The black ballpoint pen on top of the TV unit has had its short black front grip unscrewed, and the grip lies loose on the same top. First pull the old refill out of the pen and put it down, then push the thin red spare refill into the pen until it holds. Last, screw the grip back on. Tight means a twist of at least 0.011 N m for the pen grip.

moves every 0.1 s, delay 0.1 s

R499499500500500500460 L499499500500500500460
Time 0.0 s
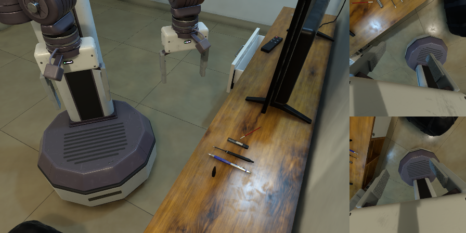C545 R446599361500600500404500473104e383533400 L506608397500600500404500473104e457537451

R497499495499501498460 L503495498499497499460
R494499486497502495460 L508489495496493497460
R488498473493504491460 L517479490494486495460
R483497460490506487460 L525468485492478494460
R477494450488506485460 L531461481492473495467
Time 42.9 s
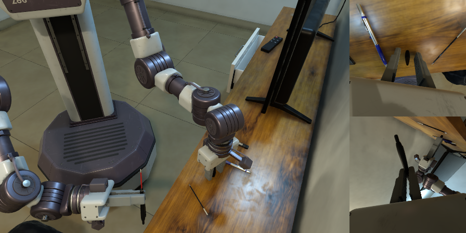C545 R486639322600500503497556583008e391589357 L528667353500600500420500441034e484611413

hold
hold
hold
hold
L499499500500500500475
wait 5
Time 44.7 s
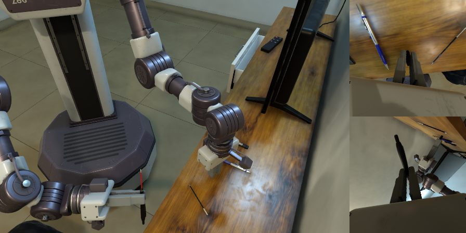C545 R486639322600500503497556583008e391589357 L528667353500600500420500441011e484611413

L499488500
R499498501 L497476501499501499500
L493466498497502499500
L485461495494505498500
L474460490491509498500
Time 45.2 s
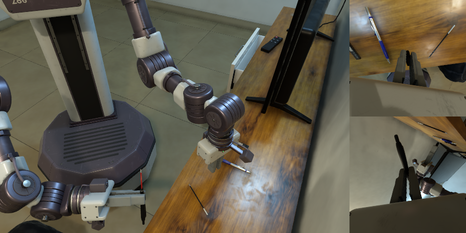C545 R486639322600500503497556583008e391589357 L527656352501600497418499443011e484611415

L463461485487513498500
L456463482485516497500
L451464482485517496500
L451465482485516496500
L450467482484517495500
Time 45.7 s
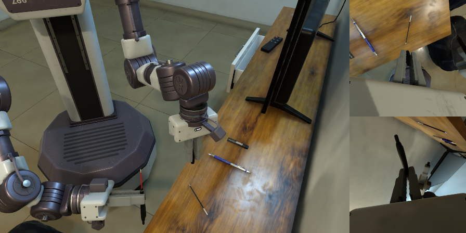C545 R486639322600500503497556583008e391589357 L506636344502596472406493467011e469615417

L452470482484516494500
L454473482485515493500
L461478484487512493500
L470486487490509495500
L481495490493506497500
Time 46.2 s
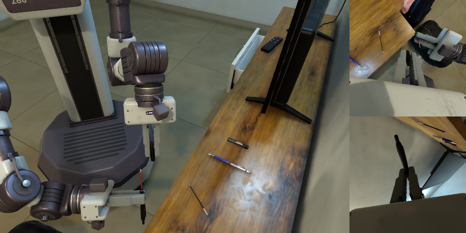C545 R486639322600500503497556583008e391589357 L484623336502586449400498492011e458616421

L491502492
L498505495
L500504497
L500502499
L500501500
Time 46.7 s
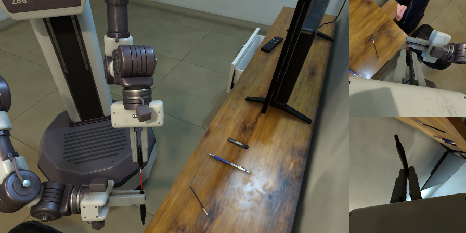C545 R486639322600500503497556583008e391589357 L480623332502583444400500497011e455616423

hold
hold
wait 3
L499500500
L499501499
L499503499
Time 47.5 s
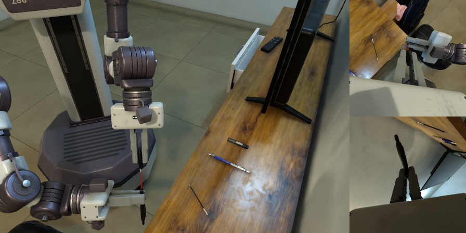C545 R486639322600500503497556583008e391589357 L480624331502583444400500497011e455616423

L499503498
L499503498
L500502499
hold
hold
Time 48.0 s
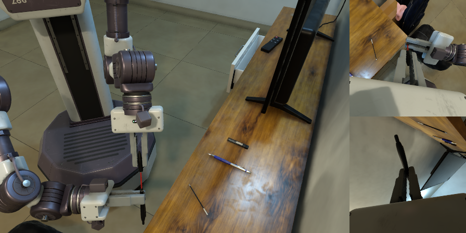C545 R486639322600500503497556583008e391589357 L480626330502583444400500497011e454616423

hold
L499499499
hold
L500499499
hold
L500501499
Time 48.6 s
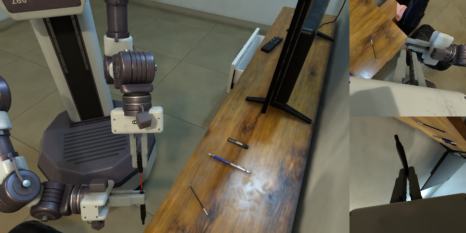C545 R486639322600500503497556583008e391589357 L480626330502583444400500497011e455616423

L500503498
L499506496
L499508495
L499508495
L500506496
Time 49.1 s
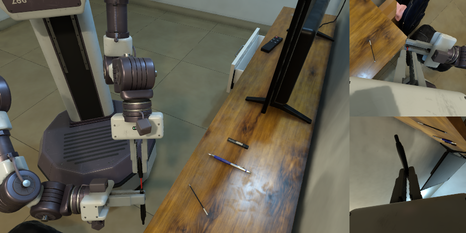C545 R486639322600500503497556583008e391589357 L479629328502583444400500497011e454616422

L500503498
hold
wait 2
L499500500
L499501499
L500502499
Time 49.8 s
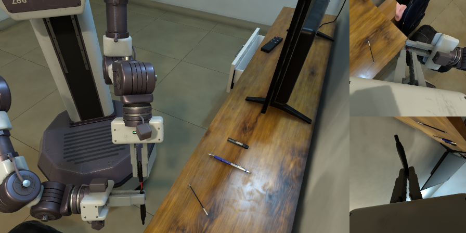C545 R486639322600500503497556583008e391589357 L479631327502583444400500497011e454616422

L500503498
L499504498
L499503498
L500503498
L500503498
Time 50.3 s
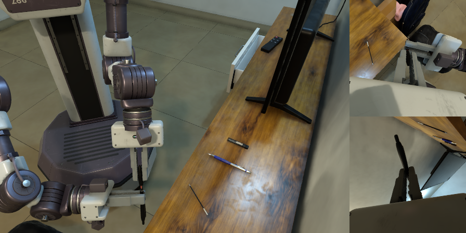C545 R486639322600500503497556583008e391589357 L479633325502583444400500497011e454616422

L500503498
L500503498
L500503498
L499503498
hold
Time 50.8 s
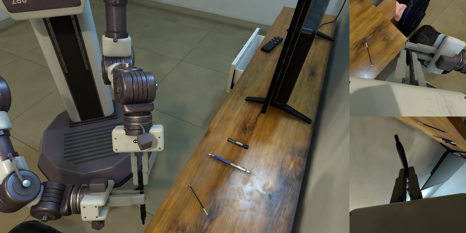C545 R486639321600500503497556583008e391589357 L480635324502583444400500497011e453616422

L500498501
hold
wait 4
L499500500
L499500500500503498500
L499500500500518489500
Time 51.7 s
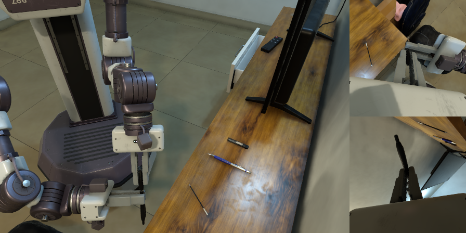C545 R486639322600500503497556583008e391589357 L480635324502583444400500497011e453616422

L499500500501533478500
L499500500501541472500e503500500
L499500500501542472500
L499500500501543472500e501500499
L499500500501543471500
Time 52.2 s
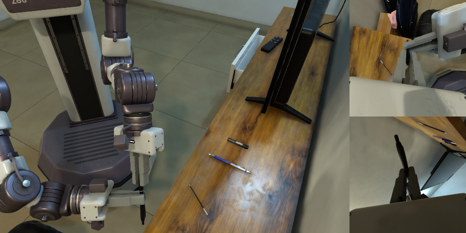C545 R486639322600500503497556583008e391589357 L479635324501583444426538555011e453616421

L499500500500543471500
L500500501500542471500e499500500
L499500501501542472500e503500500
L499500500501543472500
L499500500501542472500
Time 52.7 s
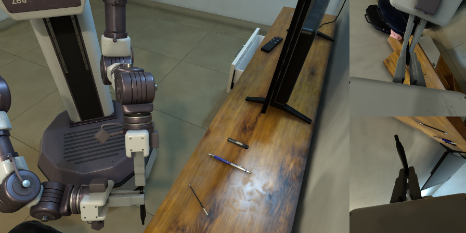C545 R486639322600500503497556583008e391589357 L479635324502583444502556583011e453616422

L500500500501543471500e502501500
L500500500501543471500
L500500500500540473500
L500500500500525483500e500500500
hold
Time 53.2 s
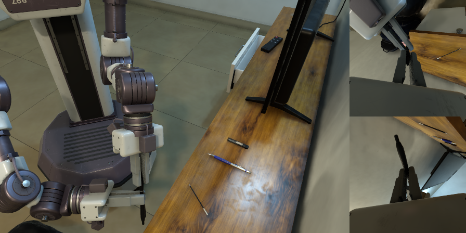C545 R486639321600500503497556583008e391589357 L480635324501583444584529545011e452616421

hold
hold
L499500500500499501507
hold
hold
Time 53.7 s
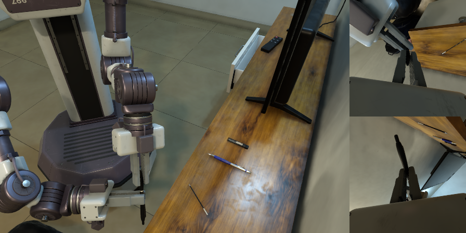C545 R486639322600500503497556583008e391589357 L479635324501583444587527542013e452616421

L500499501500500500500
L500499501500497502500
L500498501499481512500
L500497501499464524500
L500497502499456530500
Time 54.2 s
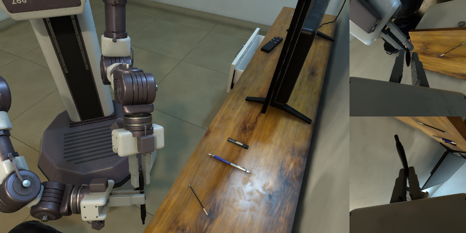C545 R486639322600500503497556583008e391589357 L479635324501583444579533552018e453616422

L500498501499454531500
L500499500499453531500
L500499500499454531500
L500499500499454531500
L499499501499453531500
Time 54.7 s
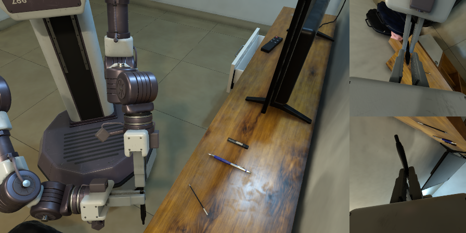C545 R486639322600500503497556583008e391589357 L480635324501583444491556583018e455616421

L499499501499454531500
L500499501499454531500
L500499500499455530500
L500499500499454530500
L499499501499454531500e511496488
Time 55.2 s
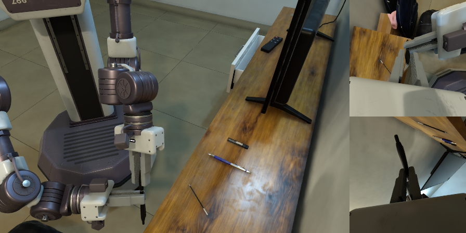C545 R486639322600500503497556583008e391589357 L480635324502583444406521528018e460615418

L500499501499454531500
L499499500499454531500e505497492
L499499501499455531500e501499497
L500499501499454531500e499500498
L500499501499454531500e499500499
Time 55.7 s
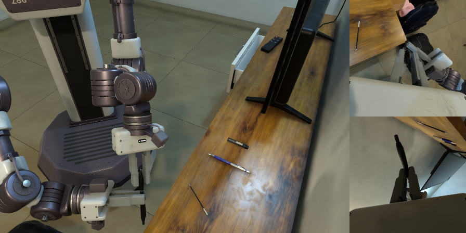C545 R486639322600500503497556583008e391589357 L479635324502583444416471455018e463614415

L499499501499454531500e499500499
L499499501499454531500e498500499
L500498501499454531500e497499498
L500499501499454531500e497499498
L499499501498454531500
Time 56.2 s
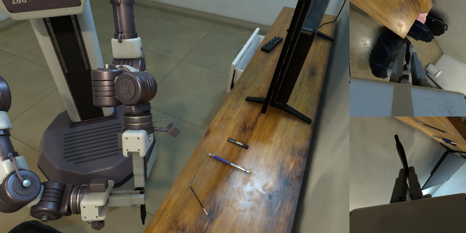C545 R486639322600500503497556583008e391589357 L480635324502583444502444417018e464614415

L499499500498454531500e497499498
L499498500499453531500e500501500
L500499501499456529500
L500498501499473518500e498499498
L499498501500490507491
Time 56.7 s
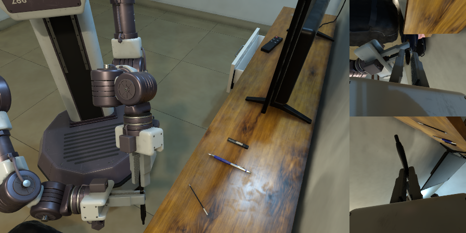C545 R486639322600500503497556583008e391589357 L480635324502583444585470458018e464614415

L499499501
hold
hold
L499499501500503498500
L499499501500519487497
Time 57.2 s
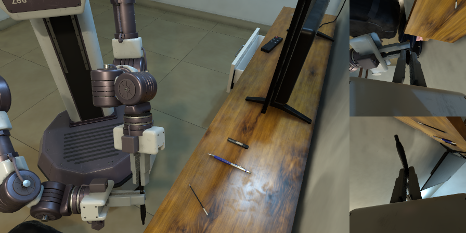C545 R486639322600500503497556583008e391589357 L480635324502583445590475465011e465614415

L499499501500536476500
L499498501501544470500
L500498501501546469500
L500499501501547469500
L499499500501546469500
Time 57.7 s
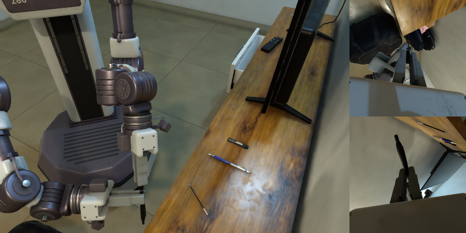C545 R486639322600500503497556583008e391589357 L480635324502583444539448424011e461615418

L499499501501546469500
L499499501501546469500
L499499501501546469500
L499499500501546469500
L499499500501546469500
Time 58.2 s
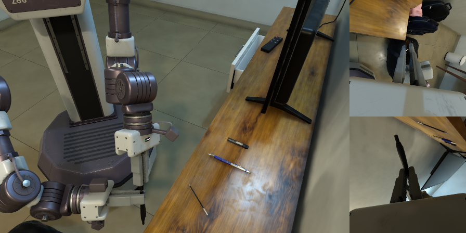C545 R486639322600500503497556583008e391589357 L480635324502583444442456432011e456616421

L499499500501546470500
L499499501501547469500
L499499501501546469500
L499499501501546469500e501500499
L500499500501546469500
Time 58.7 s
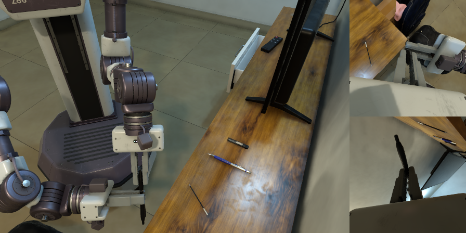C545 R486639322600500503497556583008e391589357 L479635324502583444400505505011e452616422

L499499500501546469500e501500498
L499499501501546469500
L499499501501546469500e501500499
L500499501501547469500
L499499500501546469500e502499499
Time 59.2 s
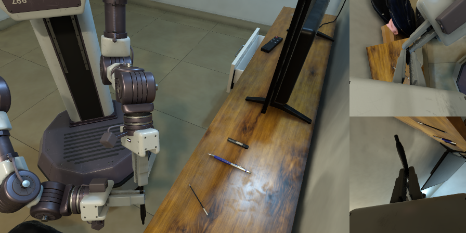C545 R486639322600500503497556583008e391590357 L480635324502583444454550573011e452616421

L499499500501546469500
L499499501501546469500e502500500
L500499501501545470500
L499499500501546470500e501500499
L499499500501543471500
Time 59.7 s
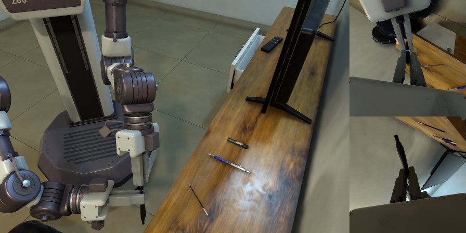C545 R486639322600500503497556583008e391589357 L480635324502583445552547572011e453616421

L499499501500528481500
hold
hold
hold
L499499500500500500507
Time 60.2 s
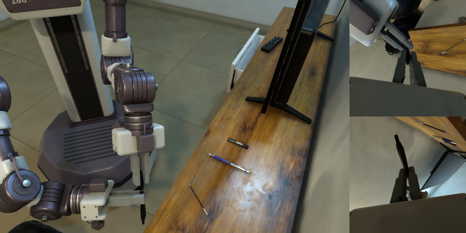C545 R486639322600500503497556583008e391589357 L480635324502583444586527543011e453616422

hold
L500499501
hold
L500499501500490507500
L500498501499472519500
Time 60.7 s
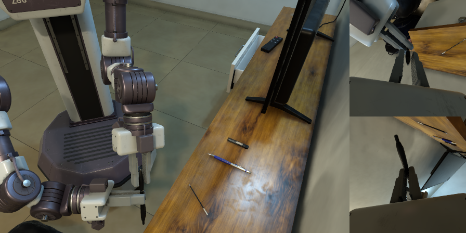C545 R486639322600500503497556583008e391589357 L479635324502583444586527542018e453616422

L500498501499459528500
L499499501499454531500
L499499500499453531500
L500499500499453531500
L500499500499453531500
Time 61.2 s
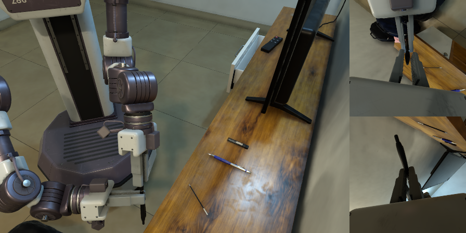C545 R486639322600500503497556583008e391589357 L479635324501583444511555583018e455616421

L500499500499454531500
L499499501499454531500
L499499501499454531500
L500499501499454530500
L500499500499454530500
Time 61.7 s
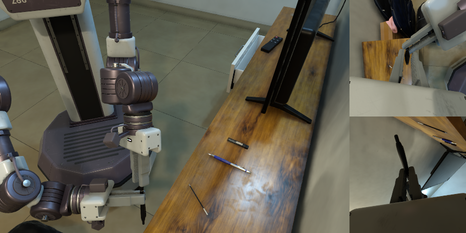C545 R486639322600500503497556583008e391589357 L479635324501583444421535550018e459616419

L500499500499454531500e509497488
L499499501499455531500
L499499501499454531500
L499499501499454531500e503498494
L500499500499454531500e499499498
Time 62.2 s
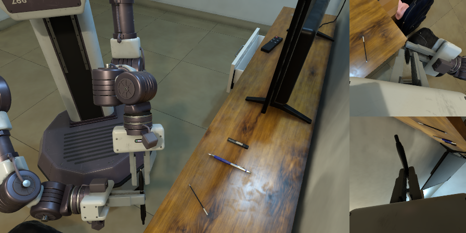C545 R486639322600500503497556583008e391589357 L479635324502583444403487477018e463614415

L500499501499454531500e498500499
L500499501499453531500e498500499
L499499501499454531500e498499499
L499499501499454531500e498500498
L500498501498454531500
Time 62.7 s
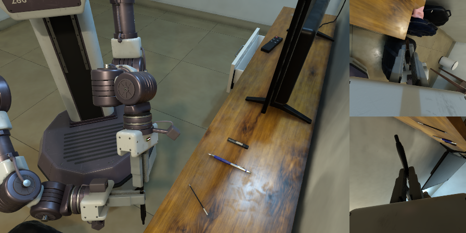C545 R486639322600500503497556583008e391589357 L479635324502583444472447420018e464614415

L500498501498454531500e498500498
L499499500499454531500e498500500
L499499501499454531500e498500500
L499498501499453531500e498500499
L499499501499464524500
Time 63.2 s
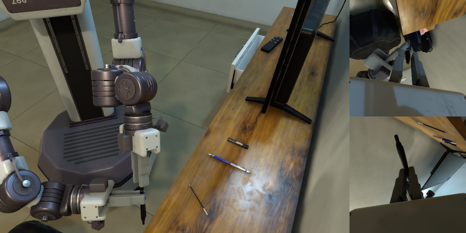C545 R486639322600500503497556583008e391589357 L480635324502583444575462445018e464614415

L500499501499482512500
L499498500499495504491
L499499501500500500500
hold
L500499501
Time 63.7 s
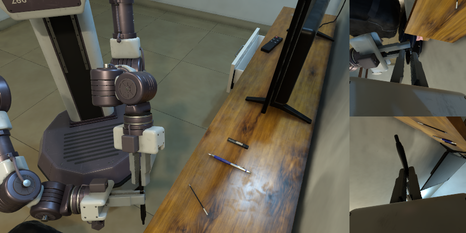C545 R486639322600500503497556583008e391589357 L479635324501583444591475466012e463614415

hold
hold
L499499501500510493497
L499499501501528481500
L499499501501541472500
L500498501501546469500
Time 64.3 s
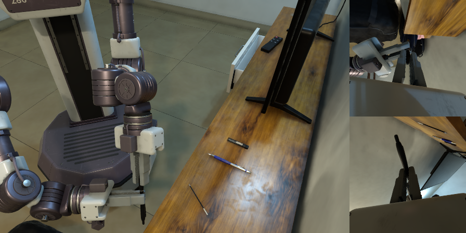C545 R486639322600500503497556583008e391589357 L479635324502583444572461443011e462615417

L499499501501546469500
L499499500501546469500
L499499501501546469500
L500499501501546469500
L500499501501545470500
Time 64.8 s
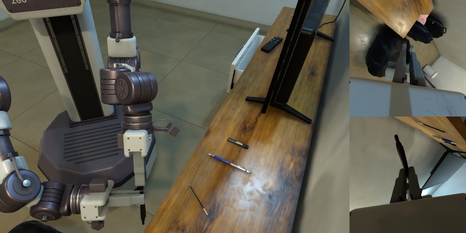C545 R486639322600500503497556583008e391589357 L479635324502583444488445417011e458616420

L500499500501546469500
L499499500501547469500
L499498500501547469500
L499499501501546469500
L499499501501546469500
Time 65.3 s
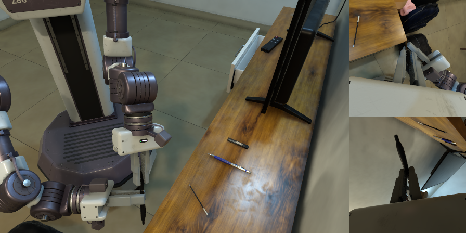C545 R486639322600500503497556583008e391589357 L480635324501583444410477464011e454616421

L499499501501546469500e498500499
L499499500501546469500
L500499500501547469500e500500499
L500499500501546469500
L499499501501547469500e501500499
